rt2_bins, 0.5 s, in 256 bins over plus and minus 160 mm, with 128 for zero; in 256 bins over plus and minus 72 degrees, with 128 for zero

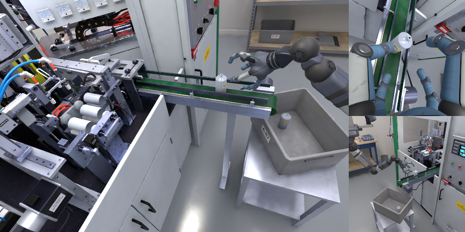R 549 -226 1009, 71 -30 -63, -38 -92 0, 70, tips 0 -43 147, 57 0 146, 0 43 147, -64 0 146. Base. Camera 491 434 1504, 35 -57 -74, -92 -36 -15

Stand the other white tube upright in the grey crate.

0 138 131 131 128 129 130 135 128 128 128 128 128 128 128 128 128 128 128 128 128 128 128
